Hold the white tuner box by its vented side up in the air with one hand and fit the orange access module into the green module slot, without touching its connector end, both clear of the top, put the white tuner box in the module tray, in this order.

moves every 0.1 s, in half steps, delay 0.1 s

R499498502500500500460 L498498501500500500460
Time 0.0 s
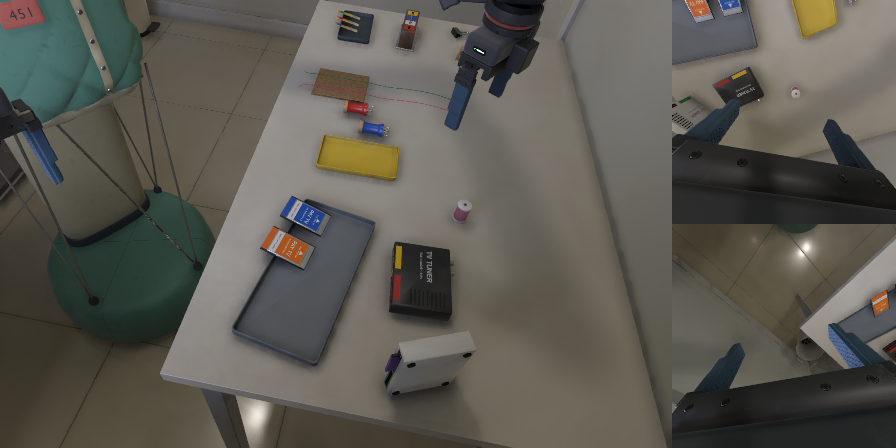C552 R422598327500600500569500573110e304562287 L561606392500600500569500572110e543568517

R504502507 L496500495500498500460
R514510513499498498500 L496504485501494502460
R530522525497494497500 L494512464502486506469
R548536538496492495500 L490520443502480508500
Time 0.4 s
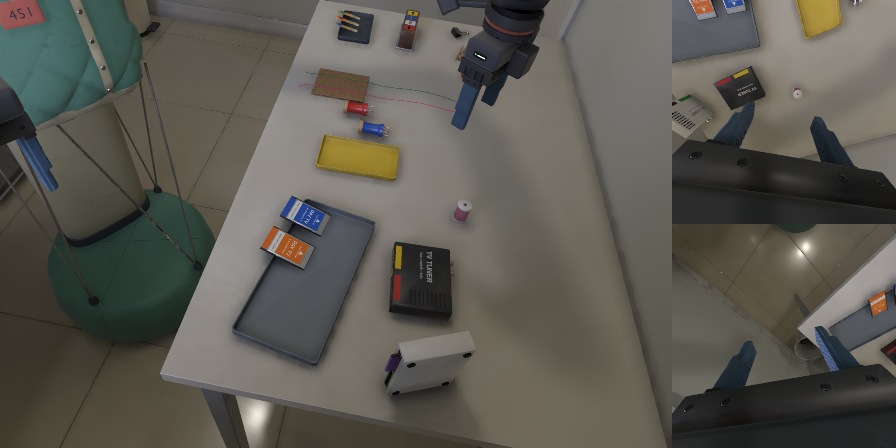C552 R424600329501600500568500573070e306562286 L561607389499600501566500575065e543568515

R559546548496492493500e576504491 L487526431502476508500
R564548551496492493500e581504492 L486528427503472510500
R563548553496490493500e588510494 L486524427503472510500
R563548555495490491500e588514496 L486524427502474508500
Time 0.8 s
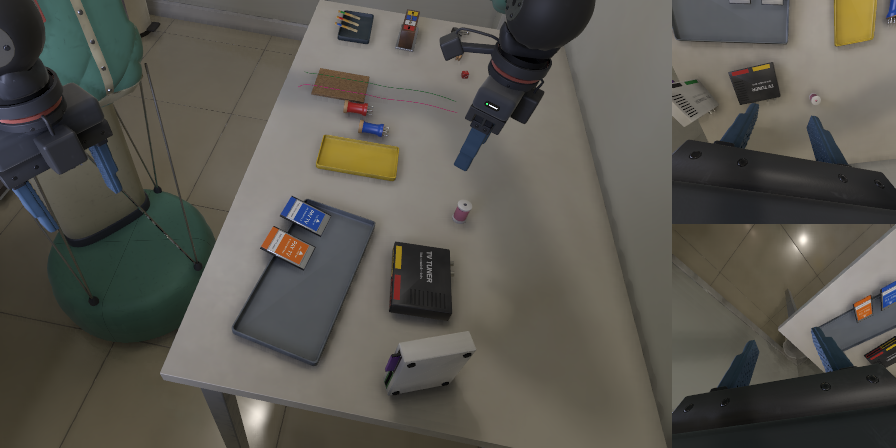C552 R440613340506600496562499578070e325563285 L559614371490599502548503588064e544570496

R563548555495490491500e589516498 L485526425500472508500
R565550554496490493500e591520499 L485528423501472510500
R565550553496490493500e590518504 L487528423503472510500
R565550554495490491500 L487528423503472510500
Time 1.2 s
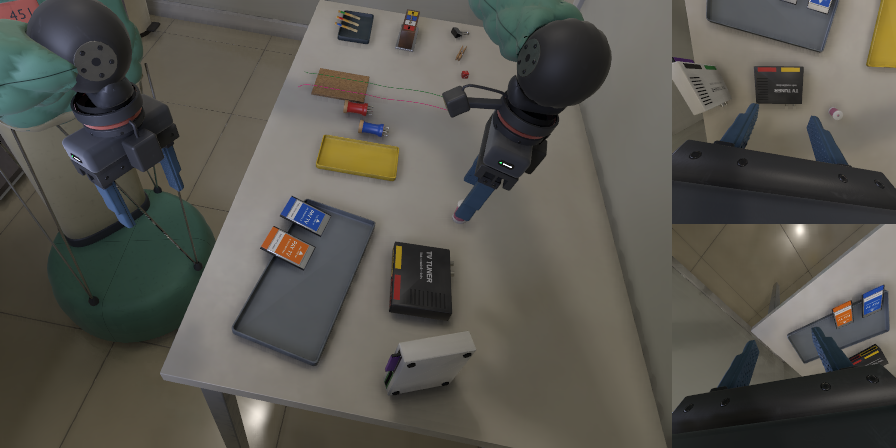C552 R453623351511599494557499582070e339564285 L556620357483599501531504595064e543572483

R565548554495490491500 L487526423502472508500e479522404
R565550554496490493500 L485526423501472510500e477526409
R565552553495490491500 L484526421501472510500e472528408
R565554553495490491500 L487526423503472510500
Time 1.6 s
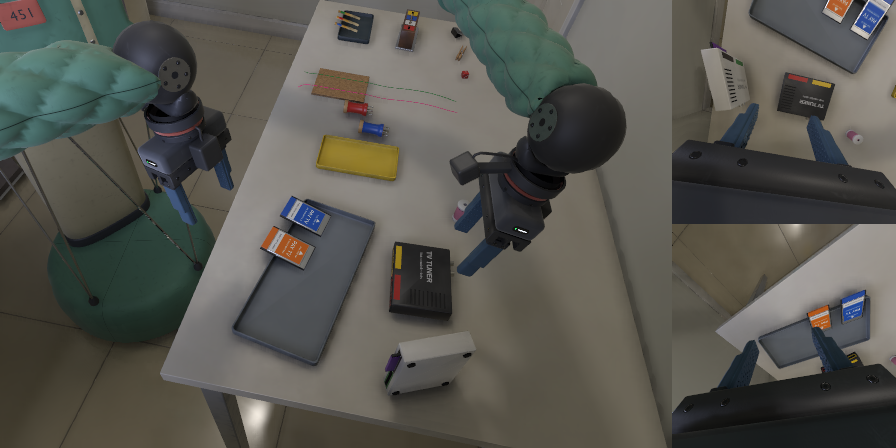C552 R469636364517598491550499587070e363569288 L554628337474597498507503600064e538576462

R559556546495488489500 L487526423502474508500
R550562538495486489500 L486526427500474508500
R537564529495486489500 L485522433500476508500
R521558517493486490500 L489518447502480506500
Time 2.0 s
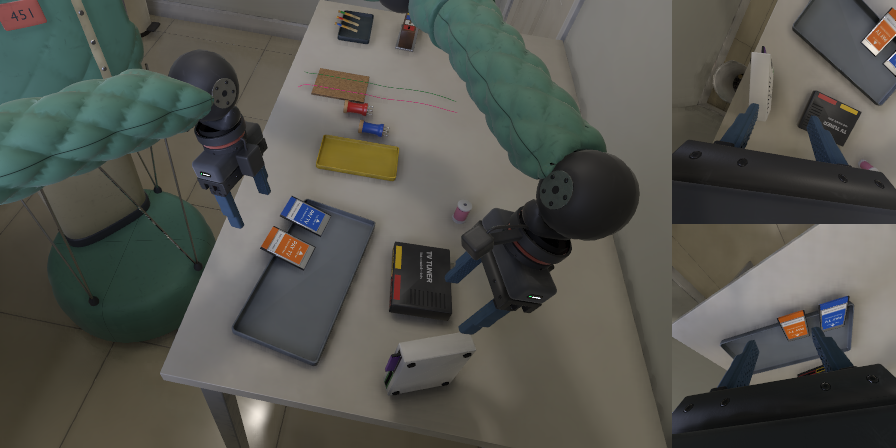C552 R481650373525596490541499591070e377577292 L552634320468595495487501599064e532582446

R508544508493490491500 L491512461501486504500
R501528504496492493500 L493506475501490502500
R498514501 L495502489
R498504501e497506497
